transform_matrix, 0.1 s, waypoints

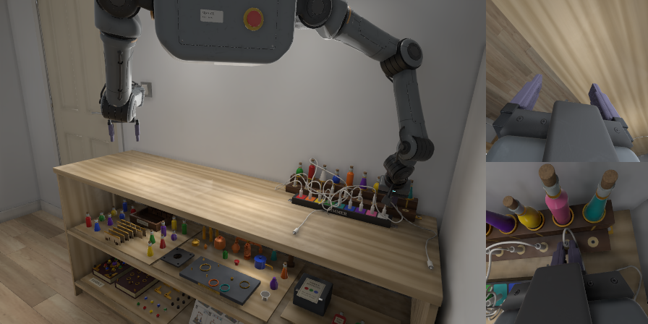R 56 -642 56, 46 -38 -80, -64 -76 0, 10. L 544 346 205, 0 0 -100, 0 -100 0, 94. Base. Camera -800 120 479, 94 -22 -28, -21 -98 3
right matrix: 0.612 -0.644 0.458 0.056 -0.519 -0.765 -0.382 -0.642 0.597 -0.004 -0.803 0.056; gripper: 0.010
left matrix: 1.000 0.000 0.000 0.544 0.000 -1.000 -0.001 0.346 0.000 0.001 -1.000 0.205; gripper: 0.094
base: 0.000 0.000 0.000

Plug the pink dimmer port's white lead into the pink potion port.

right matrix: 0.625 -0.644 0.442 0.056 -0.527 -0.765 -0.370 -0.639 0.576 -0.001 -0.817 0.046; gripper: 0.000
left matrix: 1.000 0.000 0.000 0.544 0.000 -1.000 0.000 0.347 0.000 0.000 -1.000 0.206
